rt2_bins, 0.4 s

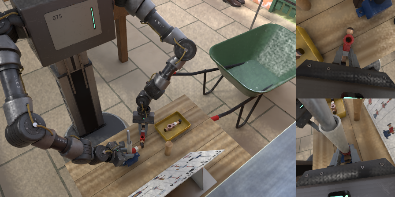R 499 -4 73, 3 73 -68, 100 -3 0, 27. L 414 135 21, 28 -23 -93, -63 -77 0, 19. Base. Camera 996 -278 1169, -51 38 -77, 58 81 2

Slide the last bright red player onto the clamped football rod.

0 128 128 128 128 128 132 135 128 128 128 128 128 128 255 128 128 128
